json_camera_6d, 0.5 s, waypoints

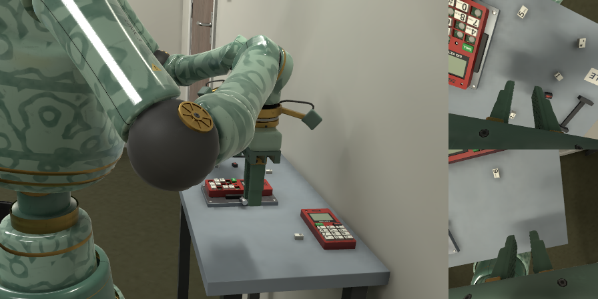R 46 74 803, -5 95 31, 19 31 -93, 20. L 22 -3 1131, -6 95 31, -35 -31 89, 27. Base. Camera 1196, 6 -95 -31
{"right": {"position": [0.046, 0.074, 0.803], "rotation": [0.980, -0.011, 0.198, 0.191, 0.312, -0.931], "gripper": 0.020}, "left": {"position": [0.022, -0.003, 1.131], "rotation": [-0.935, 0.057, -0.350, -0.350, -0.305, 0.886], "gripper": 0.027}, "base": [0.000, 0.000, 0.000]}

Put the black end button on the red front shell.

{"right": {"position": [0.046, 0.074, 0.803], "rotation": [0.980, -0.010, 0.198, 0.191, 0.312, -0.931], "gripper": 0.020}, "left": {"position": [0.033, -0.009, 1.199], "rotation": [-0.899, 0.081, -0.430, -0.433, -0.302, 0.849], "gripper": 0.027}, "base": [0.000, 0.000, 0.000]}
